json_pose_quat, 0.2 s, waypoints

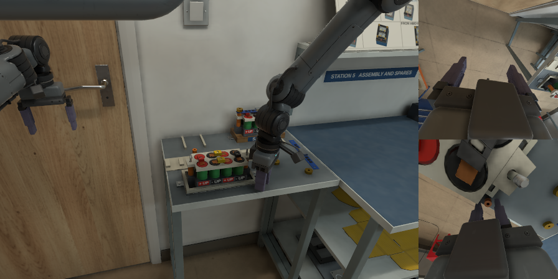R 189 -418 24, 0 0 -100, 66 -75 0, 29. L 419 146 174, 0 0 -100, 0 -100 0, 94. Base. Camera -325 -77 507, 83 -27 -49, -30 -95 2
{"right": {"position": [0.189, -0.418, 0.024], "rotation": [0.001, 0.935, 0.355, -0.002], "gripper": 0.029}, "left": {"position": [0.419, 0.146, 0.174], "rotation": [0.000, -1.000, 0.000, 0.000], "gripper": 0.094}, "base": [0.000, 0.000, 0.000]}

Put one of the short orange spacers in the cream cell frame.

{"right": {"position": [0.189, -0.418, 0.014]}, "left": {"position": [0.418, 0.146, 0.174]}}
